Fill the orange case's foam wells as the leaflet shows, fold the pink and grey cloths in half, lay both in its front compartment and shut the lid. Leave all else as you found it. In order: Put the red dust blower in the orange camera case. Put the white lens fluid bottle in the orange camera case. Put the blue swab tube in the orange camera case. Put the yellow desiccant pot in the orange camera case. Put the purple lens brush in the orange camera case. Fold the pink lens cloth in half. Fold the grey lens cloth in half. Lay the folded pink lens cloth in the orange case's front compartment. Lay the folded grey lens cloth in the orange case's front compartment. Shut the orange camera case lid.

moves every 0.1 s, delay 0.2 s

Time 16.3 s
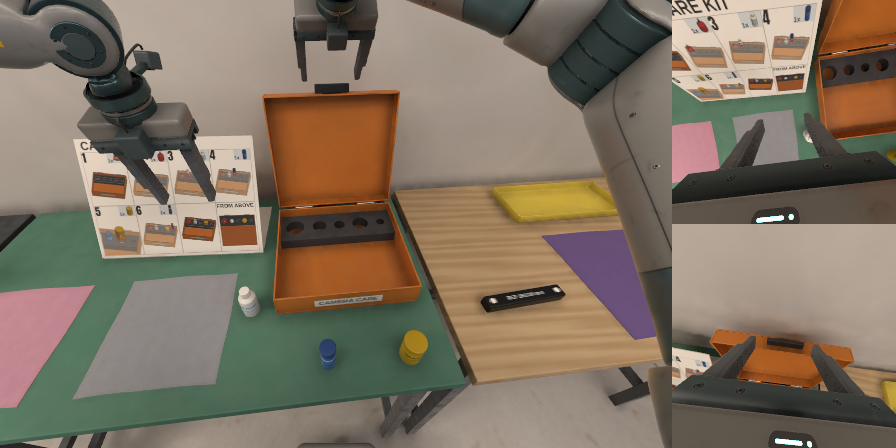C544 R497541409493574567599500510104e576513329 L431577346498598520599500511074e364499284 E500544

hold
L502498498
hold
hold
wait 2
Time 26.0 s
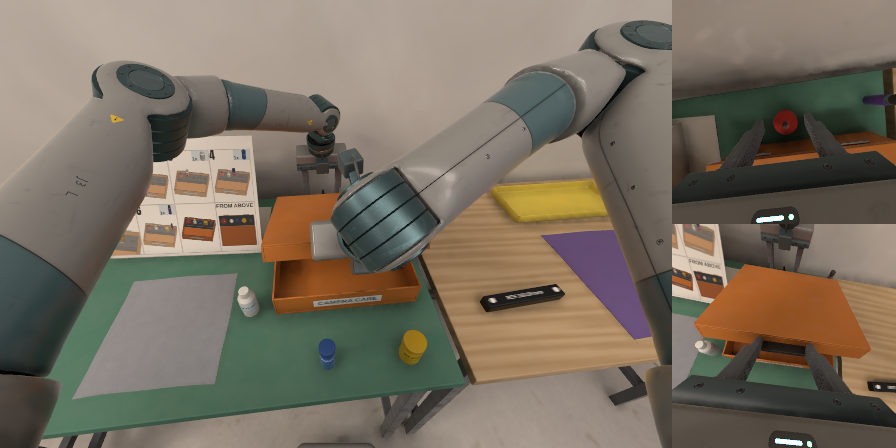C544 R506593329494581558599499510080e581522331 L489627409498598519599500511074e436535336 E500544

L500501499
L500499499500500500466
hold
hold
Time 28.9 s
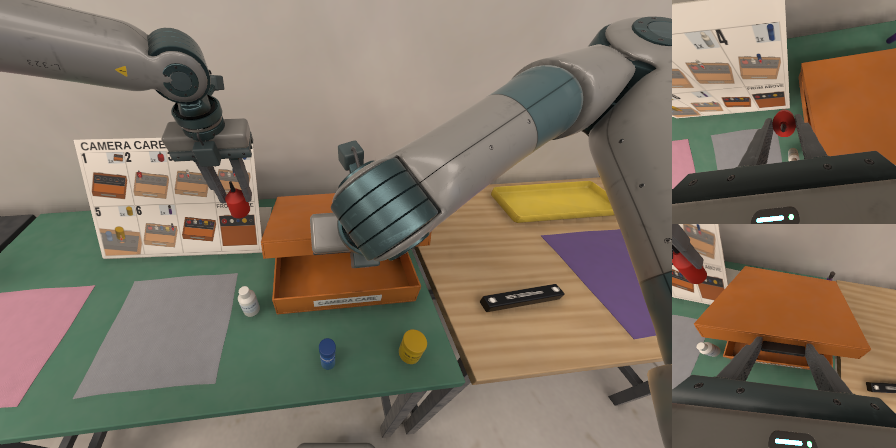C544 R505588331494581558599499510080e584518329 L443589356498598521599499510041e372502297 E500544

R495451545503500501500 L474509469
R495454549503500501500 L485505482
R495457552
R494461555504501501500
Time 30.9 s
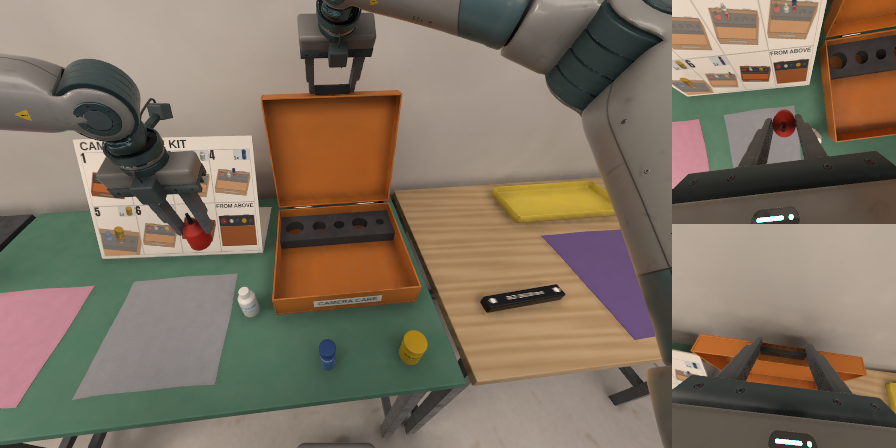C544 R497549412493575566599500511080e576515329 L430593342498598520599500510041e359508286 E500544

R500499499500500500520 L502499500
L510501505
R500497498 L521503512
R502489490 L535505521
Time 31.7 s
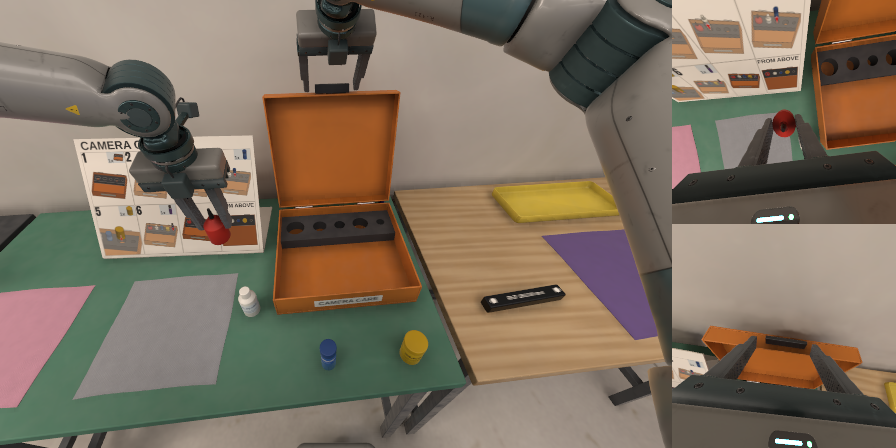C544 R498545409493575566599500511100e578511327 L442595349498598519599500511041e374504300 E500544

R545511468492500499497 L545508540e547506537
R553528476490500499497 L541508544e545510534
R556534479489500499497 L538509547e544513532
R555535479489500499497 L533515546e541518530
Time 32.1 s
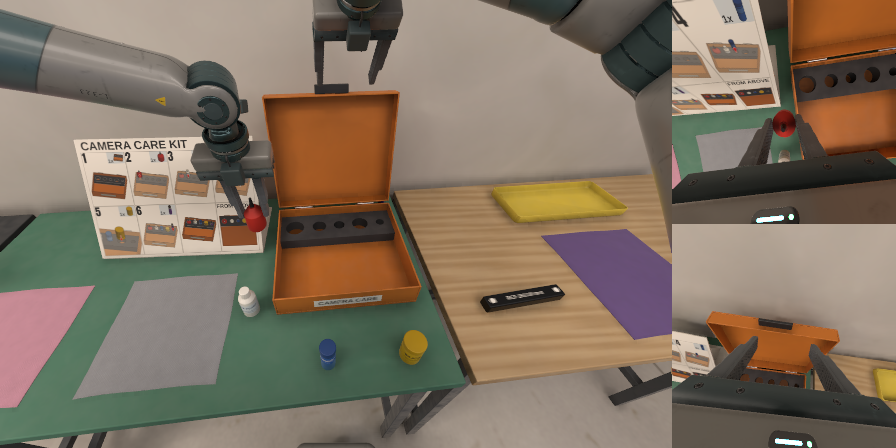C544 R509543397494578562599500510094e592511324 L458598363498598519599500510041e391505313 E500544

R554535478489500499497 L528523541
R554534478489500499497e543519485 L518533528
R554534478489500498497 L509539516
R553533478490500498497 L502537505
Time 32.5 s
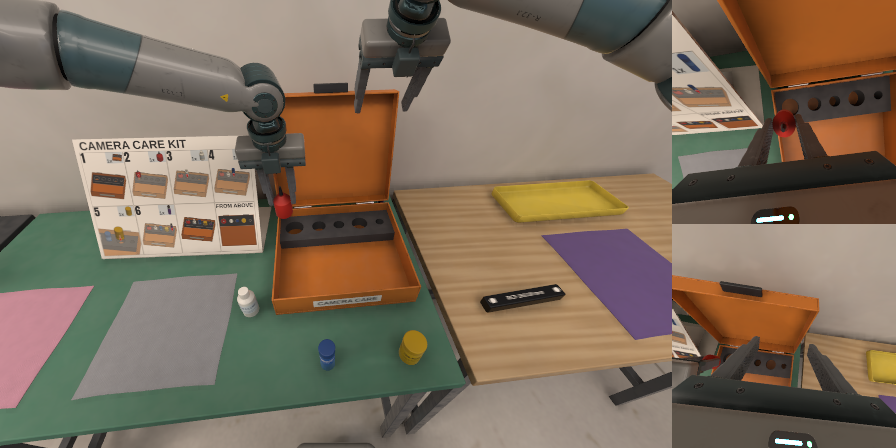C544 R528555390494585552599500510088e608518318 L469604378498598519599500510041e403512323 E500544

R553533478490500498497 L499530501
R553534478490501499497 L499518499
R553533479490501499497
R553534479490500499497
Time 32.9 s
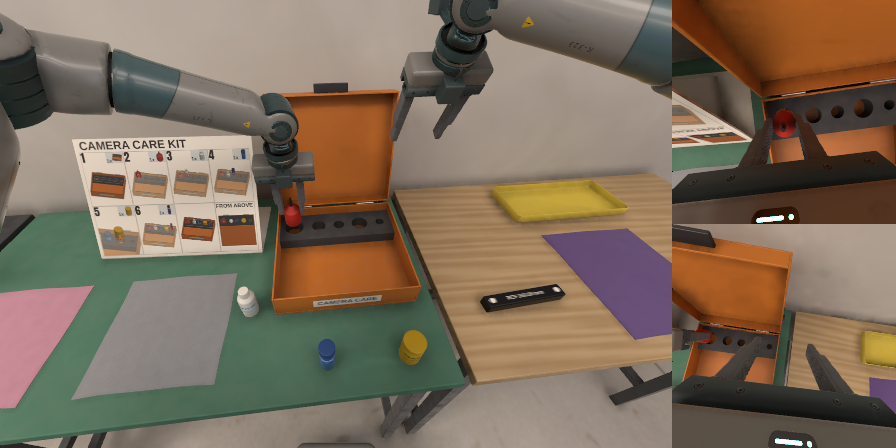C544 R547567382496591541599500511082e623524311 L471617381498598520599500510041e405519326 E500544

R553533479490500499497
R553533478490500499497e529517476
R551531479490500498497
R542525482492500499497
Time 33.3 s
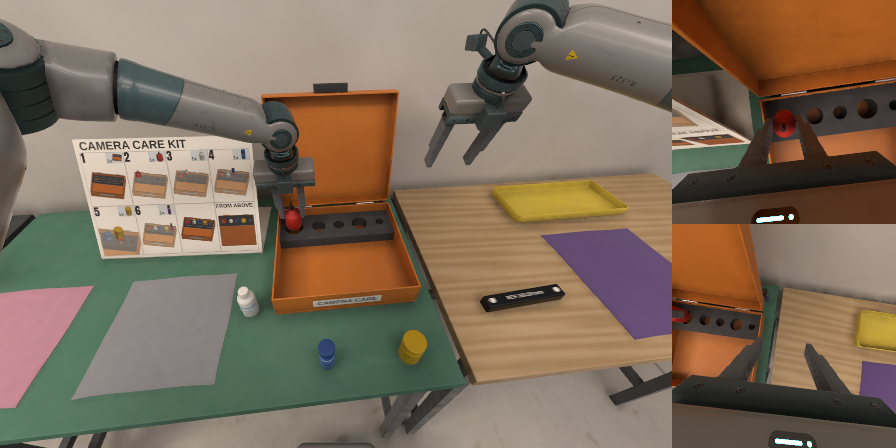C544 R566579375496595530599500510076e635532302 L471618381498598520599500510041e405519326 E500544

R531519487494500499497
R517510492496500499497
R507504496498500499497
R501500498499500499497
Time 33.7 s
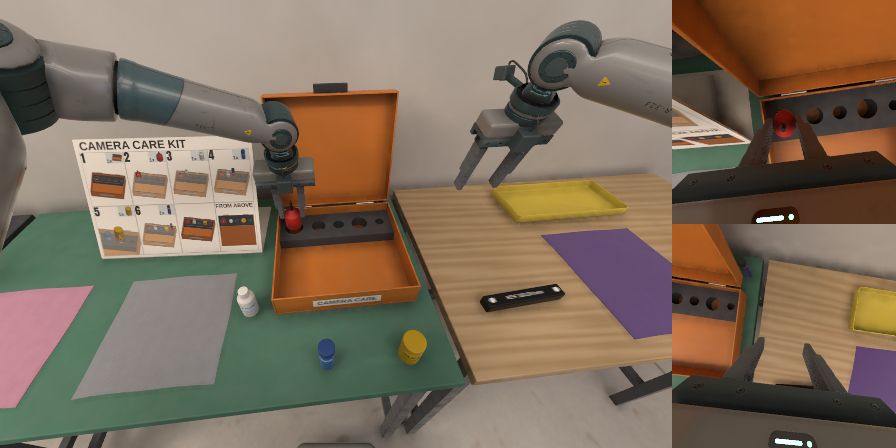C544 R580588370497598521599501510070e641536296 L471618381498598520599500510041e405519326 E500544

R499499499500501500497
R499498499500501500497
R499498499500500500497
R499499499500500500497
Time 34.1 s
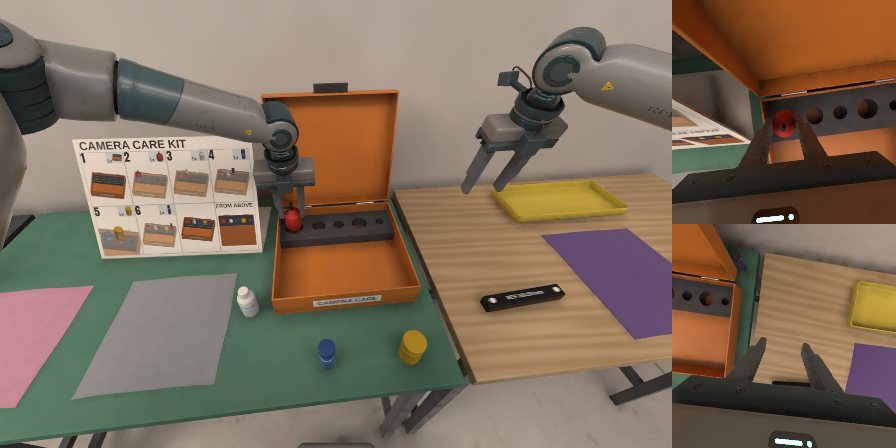C544 R581589370498598520600500510064e642536296 L471618381498598520599500510041e405519326 E500544

R499499499500500500497
R499499499500500500497
R499498499500500500497
R499498499500500500497
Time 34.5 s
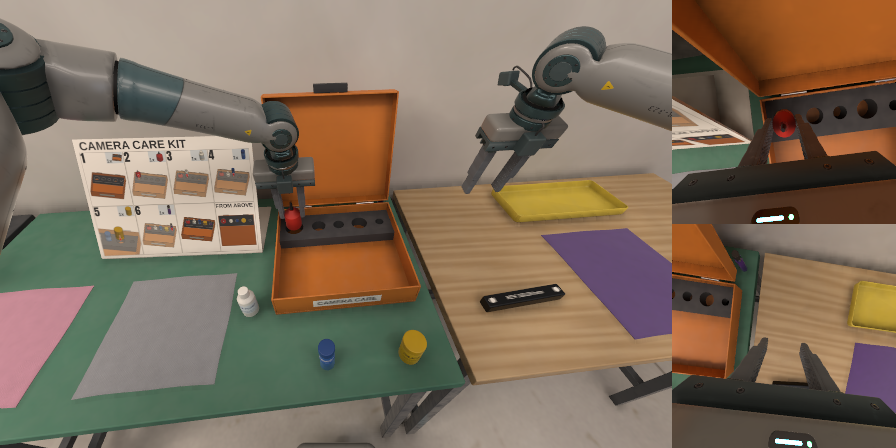C544 R581589370498598520600500510058e642536296 L471618381498598520599500510041e405519326 E500544

R499499499500500500497
R499499499500500499497
R499499499501500499497
R499499498501500500497 L499500499
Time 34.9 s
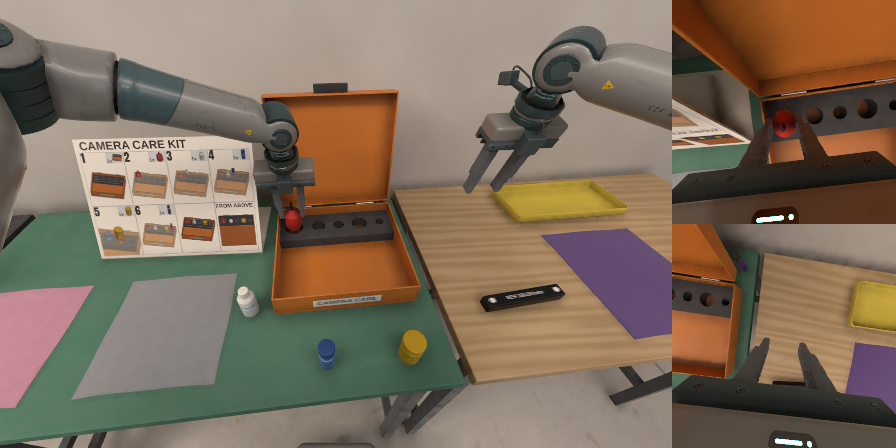C544 R581589370498598520600500510052e641536296 L471618381498598520599500510041e405519326 E500544

R499499498500500500496 L499505499
L499512498
L499517498
L499520499e504511505
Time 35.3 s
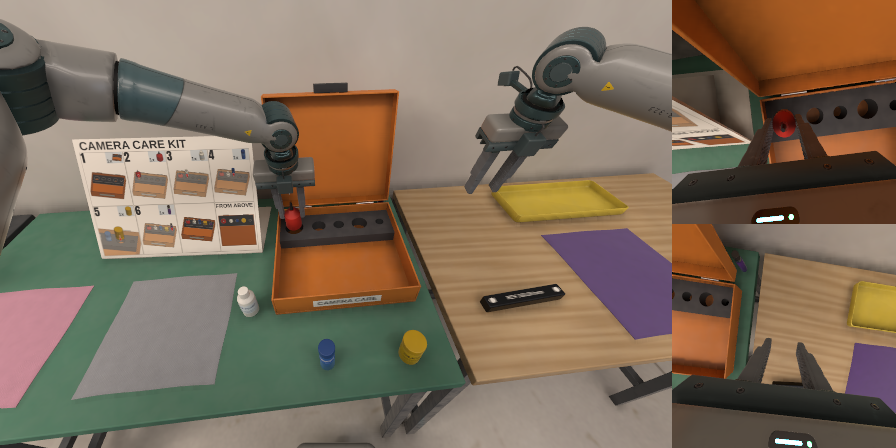C544 R581589369498598520600500510047e642536296 L471619381498598520599500510041e405520327 E500544

L499519499
L499517499
L500511498
hold
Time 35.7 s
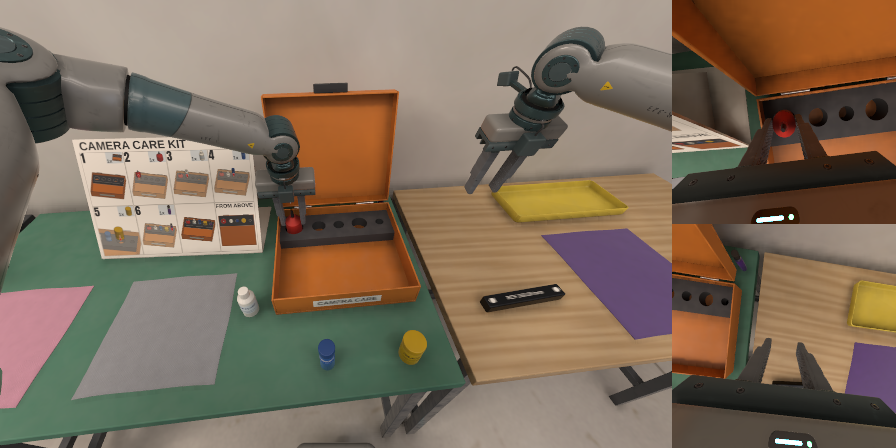C544 R581589369498598520600500510047e642536296 L470626381498598520599500510041e406523328 E500544

hold
L499502498500501500511
hold
L499501499
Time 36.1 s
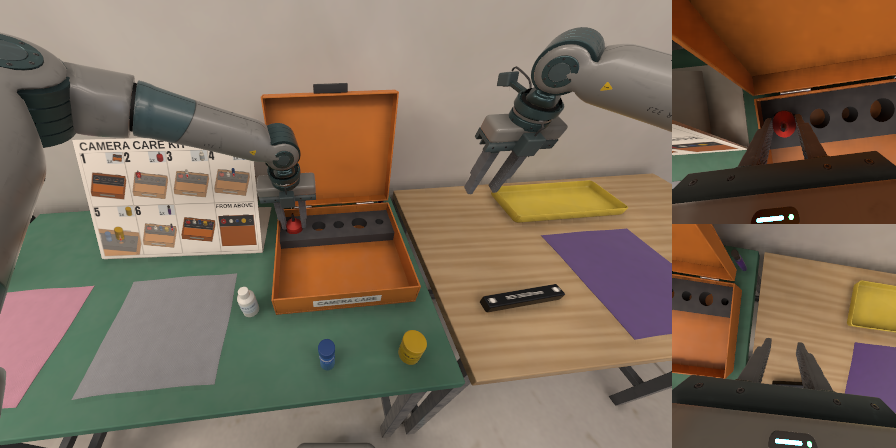C544 R581589369498598520600500510047e641536296 L471628381498598520599500510041e406524328 E500544

hold
R499498499 L499497499
L499486499
L499472499
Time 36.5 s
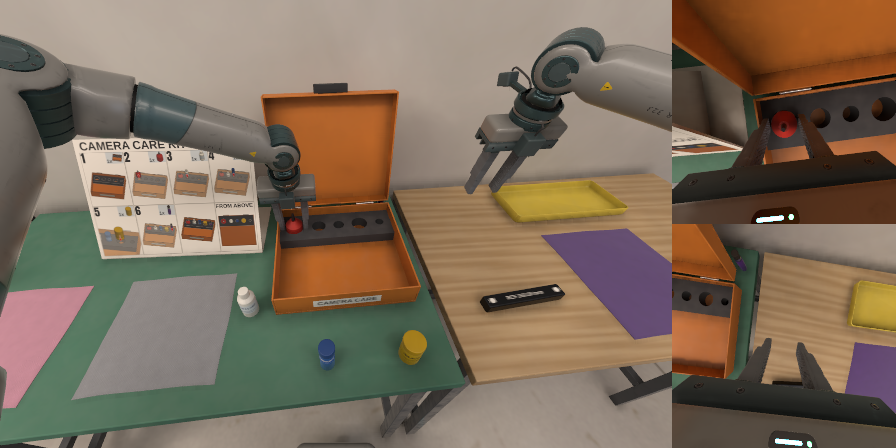C544 R581589369498598520600500510047e641536296 L471629381498598520600500510052e406524328 E500544

L499455498
L498444495500501500500e495471488
L494450482498507500500e487472485
L489464467497513501503
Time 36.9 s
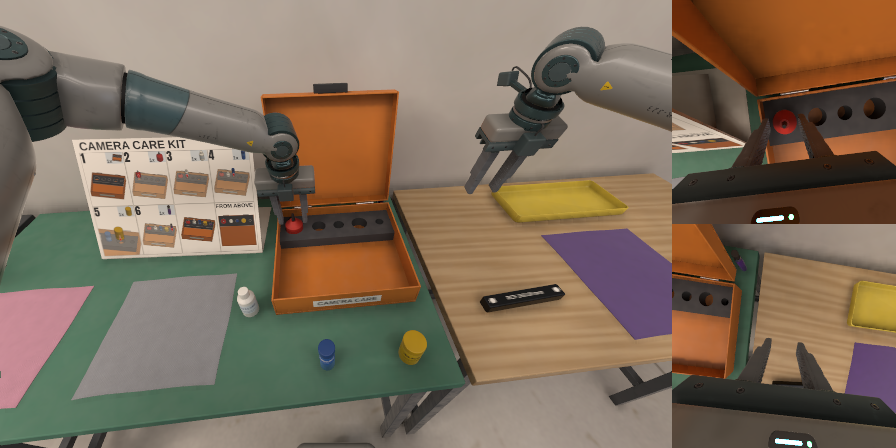C544 R581589369498598520600500510047e641536296 L471618380498598520600500510052e404517325 E500544

L485484455495519501500
L483496450495521502500
L482504448494522502500
L483506447494522502503e473502486
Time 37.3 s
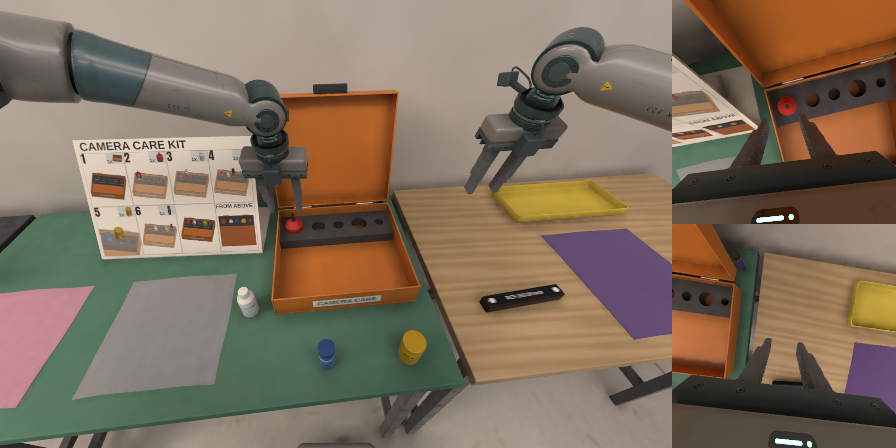C544 R581589370498598520600500510047e641536296 L467607370500599517600501493055e395512319 E500544

L483507447494522502500e475502486
L483507446494522502500e475503486
L482507446494522502500e476505487
L482506447494522502503e477505487
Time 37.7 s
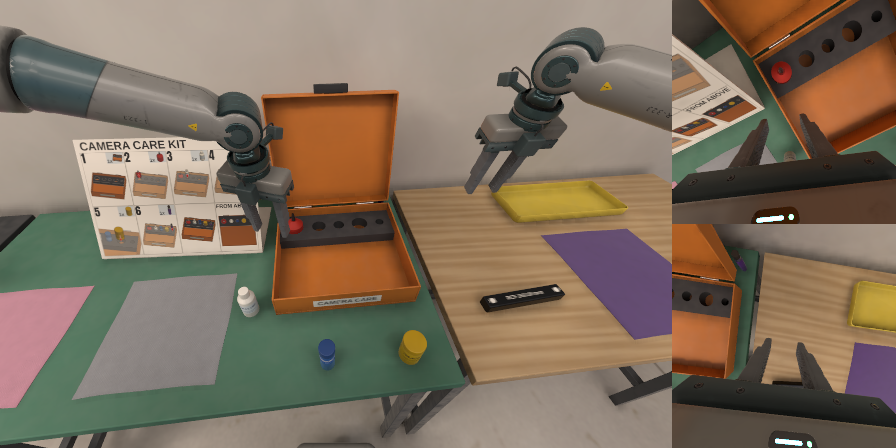C544 R581589370498598520600500510047e642536296 L461609352501599511594502467058e385512314 E500544

L482506447495522502500e479505487
L483506449495522502500e481505488
L485506456495518502500e484505490
L488504466496514501500e490505493
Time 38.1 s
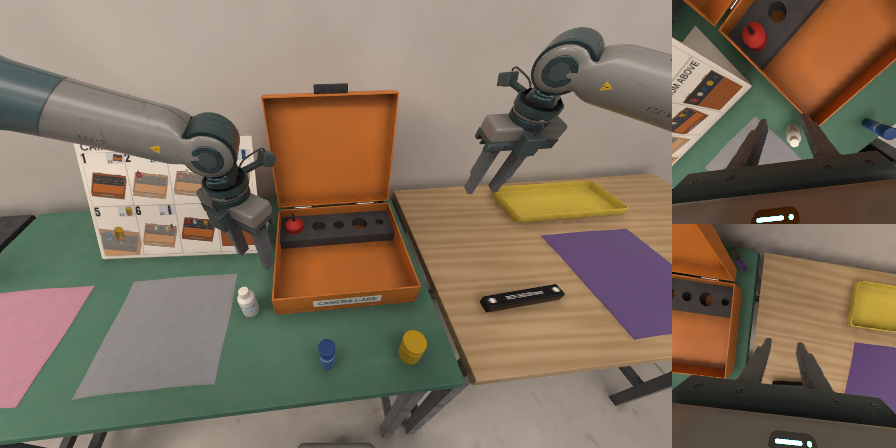C544 R581589370498598520600500510047e642536297 L455611333501600505582502443061e377513309 E500544

L493502480497508501500
L497500490
hold
hold
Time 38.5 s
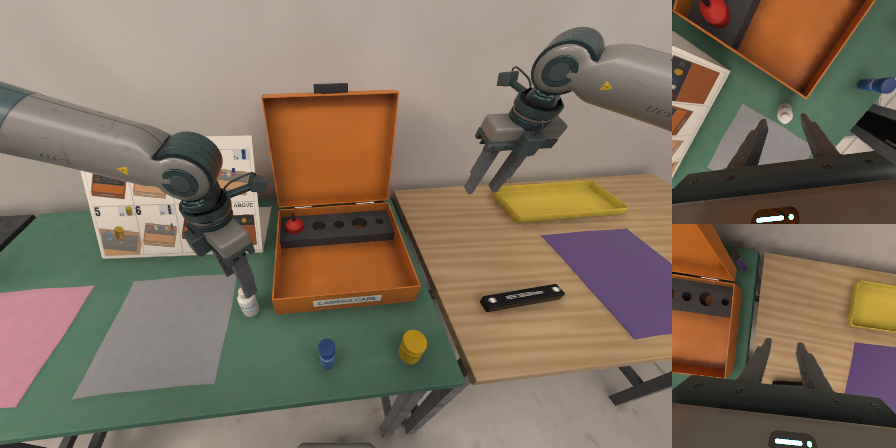C544 R581589370498598520600500510047e642536297 L452613323500600501572500430061e374514307 E500544

hold
L500510499
L500521499
L500533499
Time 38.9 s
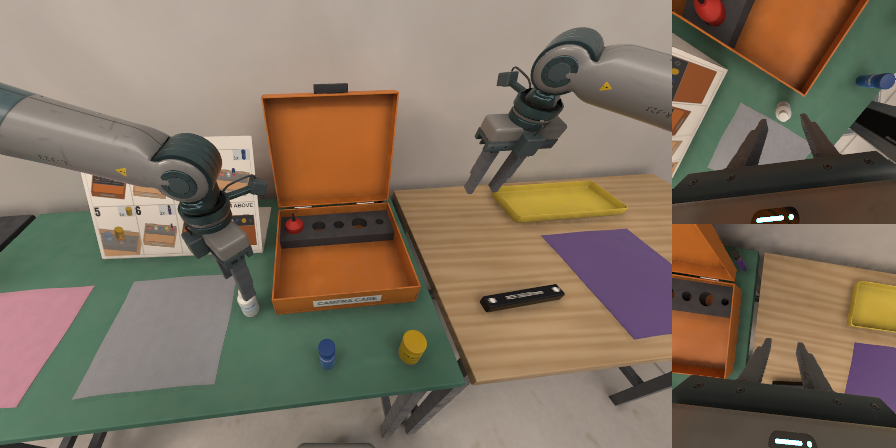C544 R581589370498598520600500510047e642536297 L451613322500600500572500430061e374514307 E500544

L500536499e504521513
L499534498
L500527498
L500516498
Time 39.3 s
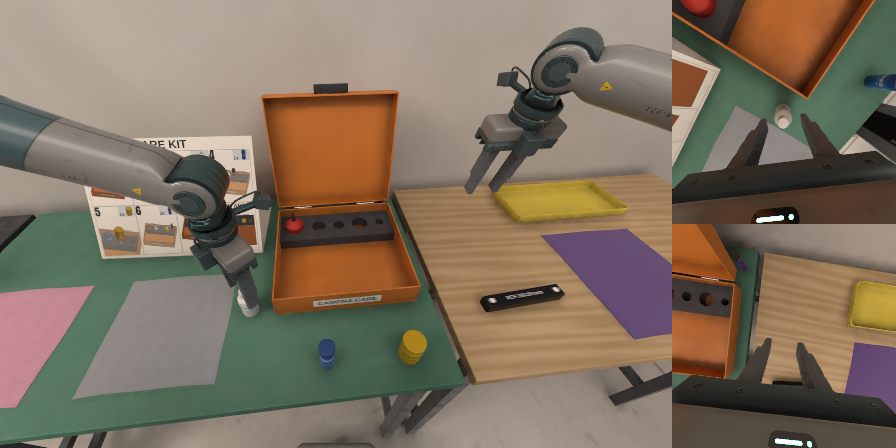C544 R581589370498598520600500510047e642536297 L452624322500600500572500430061e376521311 E500544

L500507499
hold
L500500499500500500467
hold
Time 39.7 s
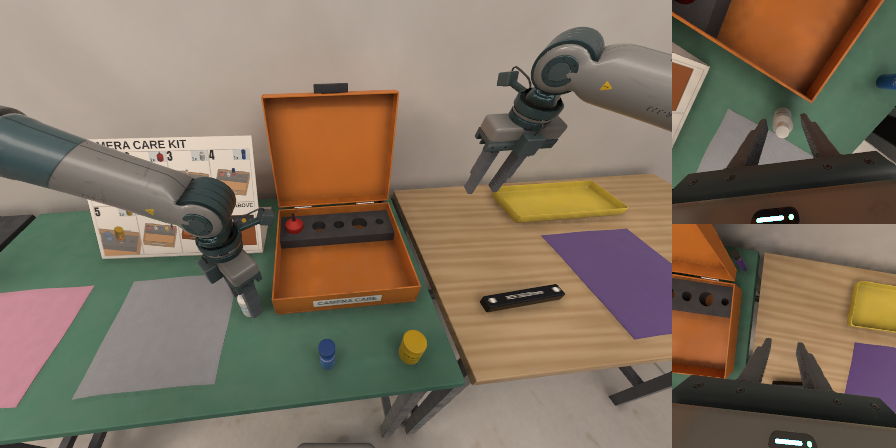C544 R581589370498598520600500510047e642536297 L452630322500600500572500430061e376524313 E500544

hold
hold
L499499499
L499499499500500499493
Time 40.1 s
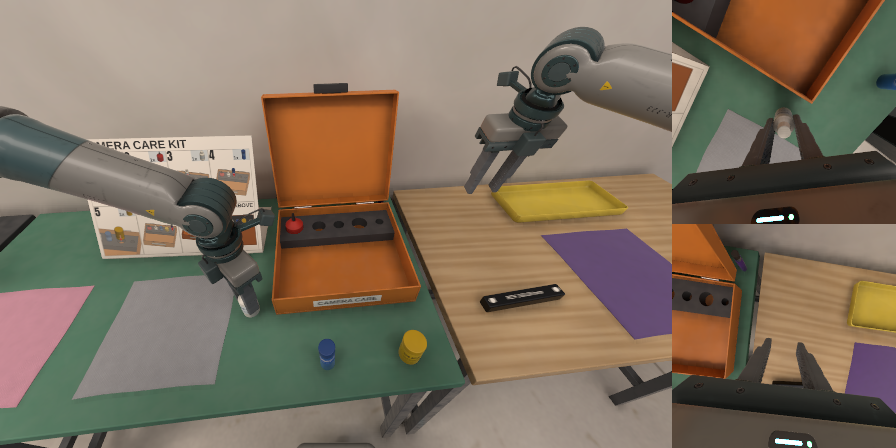C544 R581589370498598520600500510047e642536297 L452630322500600500572500430035e377524313 E500544

L499499499500500499504
hold
L500499499
hold
hold
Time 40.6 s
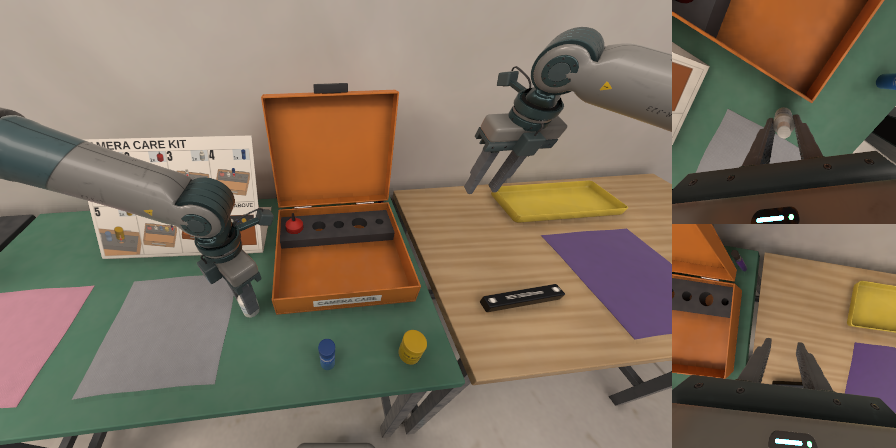C544 R581589370498598520600500510047e642536297 L452630322500600500572499430035e376525312 E500544

hold
L500486499
L500472499
L500455499e497471486
L500445500e498466483
L505442509500496501500e503465487
